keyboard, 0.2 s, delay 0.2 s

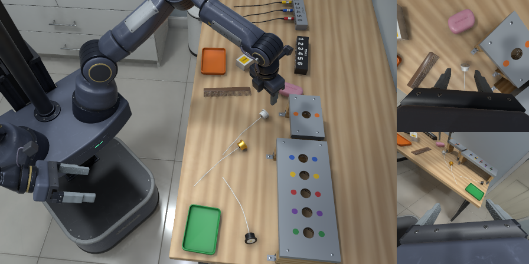R -296 797 356, 85 51 14, 39 -44 -81, 110. L 209 879 703, 16 98 9, 57 -1 -82, 56. Camera 992, -1 84 54, 100 2 0

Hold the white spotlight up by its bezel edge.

L> d2 f16
